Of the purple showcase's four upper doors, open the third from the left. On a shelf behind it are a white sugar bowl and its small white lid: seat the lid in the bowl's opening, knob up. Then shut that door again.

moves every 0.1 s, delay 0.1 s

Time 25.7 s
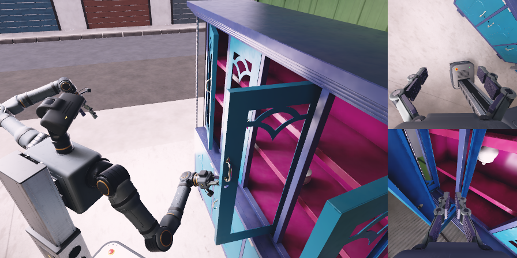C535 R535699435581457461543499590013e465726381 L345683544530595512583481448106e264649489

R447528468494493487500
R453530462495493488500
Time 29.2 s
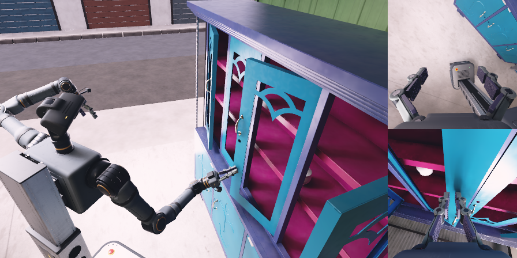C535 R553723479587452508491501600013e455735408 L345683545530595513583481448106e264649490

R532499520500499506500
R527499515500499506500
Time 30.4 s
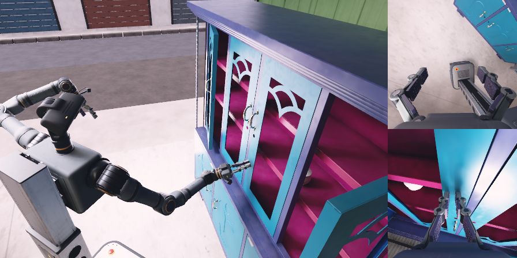C535 R570722489592461508492501600013e465727425 L345683544530595513583481448106e264649490

hold
hold
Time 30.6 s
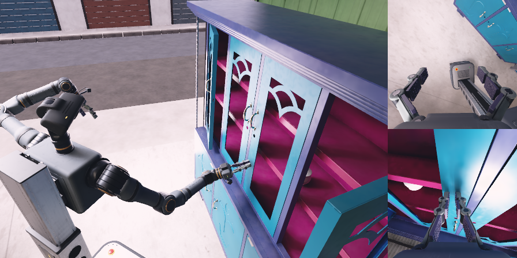C535 R570722490592461507492501600012e465726426 L345683544530595513583481448106e264649490

hold
R493500497500501499500
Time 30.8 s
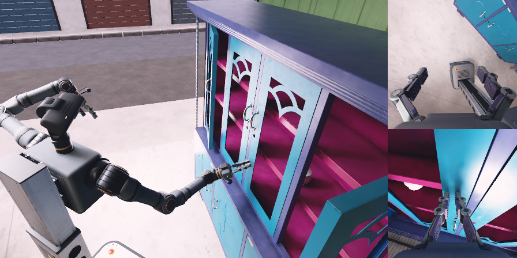C535 R570722490592461507493501600012e465726426 L344683544530595513583480448106e264649490

R485500495501501498540
R474501493501502497540
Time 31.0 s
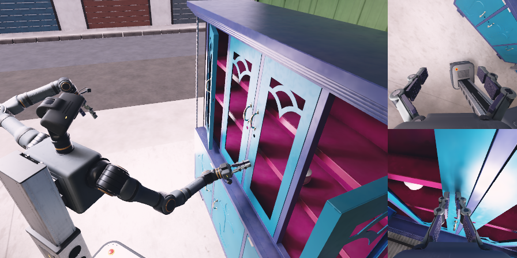C535 R568723489592460506494501600013e464727426 L345683544530595513583481448106e264649490

R467501491502502496540
R463501491501503495540
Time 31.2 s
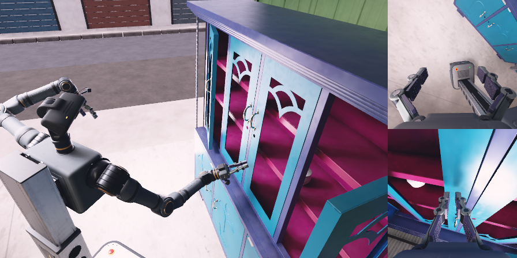C535 R565723488591459505494500600015e463728424 L345683544530595513583481448106e264649490

R462501490502503495540
R466501491501502495530
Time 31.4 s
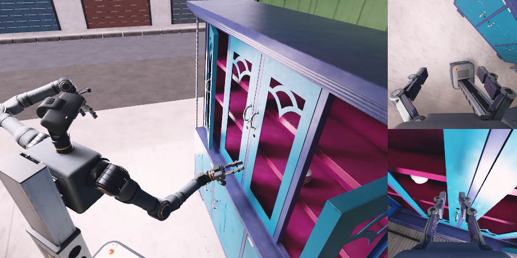C535 R559723487590457504496500600037e459731422 L345683544530595513583481448106e264649490

R471501491501501496500
R481500494501501497500
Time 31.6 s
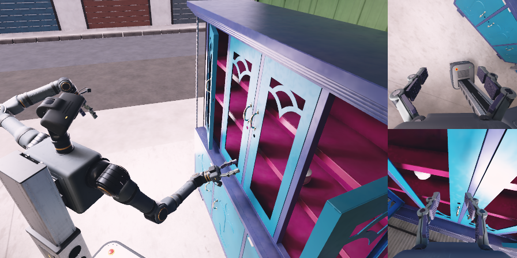C535 R553723485589455502497499600060e456734419 L345683544530595513583481448106e264649490

hold
R497499498
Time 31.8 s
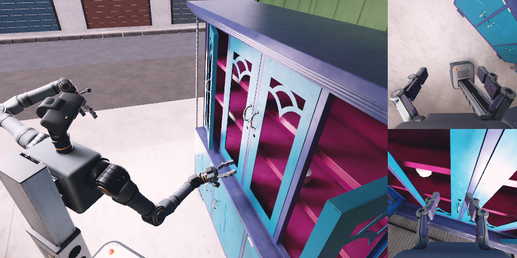C535 R549724484589454502497499600060e454735417 L345683544530595513583481448106e264649490

hold
hold
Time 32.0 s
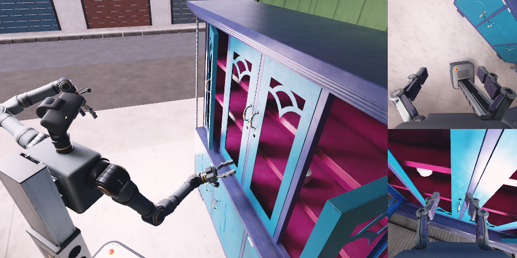C535 R549724484588453501497498600060e453735418 L345683544530595513583481448106e264649490

hold
R500499499
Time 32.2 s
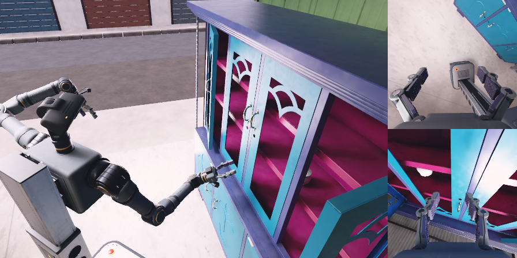C535 R549724484588453501497498600060e453735418 L345683544530595513583481448106e264649490

hold
hold
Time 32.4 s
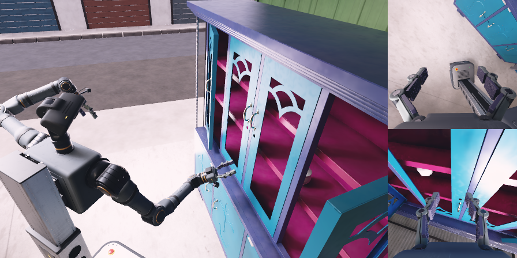C535 R549724484588453501498498600060e453735418 L345683544530595513583481448106e264649490

hold
hold
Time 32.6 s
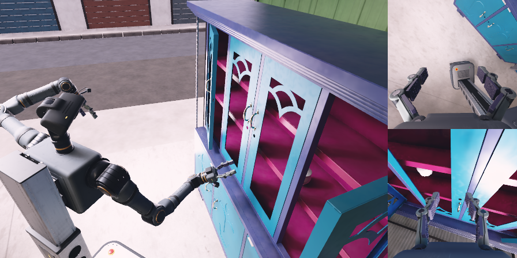C535 R549724484588453501498498600060e453735418 L345683544530595513583481448106e264649490

hold
hold
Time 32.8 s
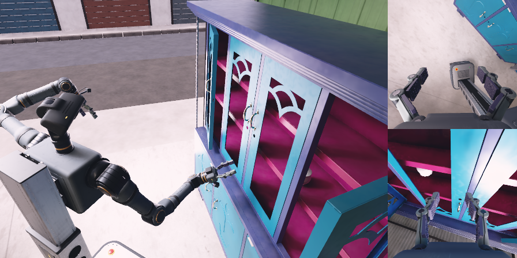C535 R549724484588453501498498600060e453735418 L345683544530595513583481448106e264649490

done
